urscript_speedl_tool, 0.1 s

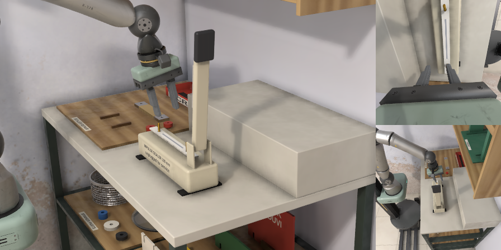R -75 506 1458, 18 98 7, -87 19 -46, 40. Base. Camera 645, -1 36 93, 100 4 0

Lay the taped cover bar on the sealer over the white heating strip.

speedl(in_tool([-0.209, -0.064, -0.014, 0.48, 0.00, -0.03]), a=5)
rq_move(163)
set_base([0.000, 0.000, 0.00])
